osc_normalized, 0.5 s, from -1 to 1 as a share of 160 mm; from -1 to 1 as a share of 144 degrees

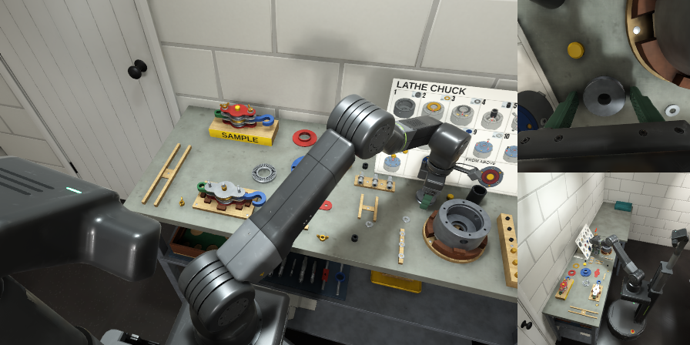R 581 -458 14, 0 0 -100, -98 18 0, 73. Base. Camera -203 -214 921, 63 23 -75, 28 -96 -7

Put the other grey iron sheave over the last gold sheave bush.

[-0.002, 0.003, 0.077, 0.000, 0.000, 0.000, 0.13, 0.000, 0.000, 0.000]
